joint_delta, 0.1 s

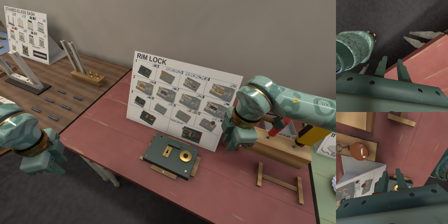R joints 77 49 -79 118 -140 109 120, 427 -199 118, 0 3 -100, -100 -3 0, 22. L joints 68 76 -78 128 -136 95 -52, 363 333 96, 1 0 -100, 97 24 1, 28. Torso joints 292. Base. Head 0 48. Camera 163 0 566, 67 0 -74, 0 -100 0

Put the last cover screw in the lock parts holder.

R487429467513459504525500 L500500500500500499500500 B500500500
